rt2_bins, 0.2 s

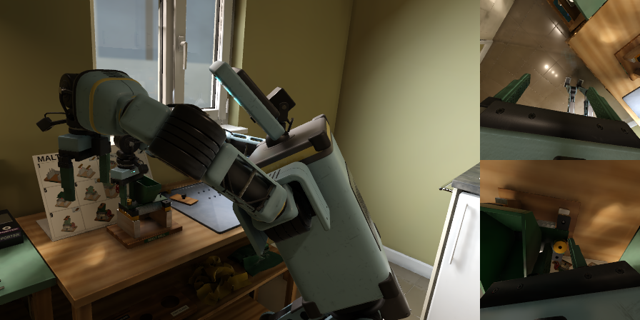R 629 -14 141, 0 0 -100, 17 98 0, 32. L 506 351 338, 0 0 -100, 0 -100 0, 110. Base. Camera 32 978 627, 20 -94 -28, -97 -23 7

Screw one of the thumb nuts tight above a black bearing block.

0 128 128 128 128 128 172 181 128 128 128 128 128 128 0 128 128 128
